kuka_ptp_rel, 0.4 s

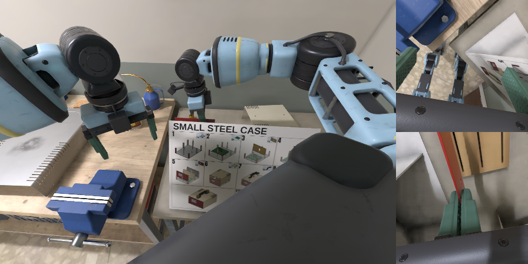R joints 116 41 -108 89 97 -91 -10, 502 -290 176, -12 -16 -98, 82 -57 0, 2. L joints 110 7 -81 88 96 -100 82, 431 -31 267, 0 0 -100, 0 -100 0, 110. Torso joints 490. Base. Camera 120 -42 566, 61 -36 -70, -51 -86 0

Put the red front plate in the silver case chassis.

R: PTP_REL {A1 1.74, A2 6.92, A3 0.82, A4 1.31, A5 -2.24, A6 -1.63, A7 -12.38}
R: GRIP(0.0)
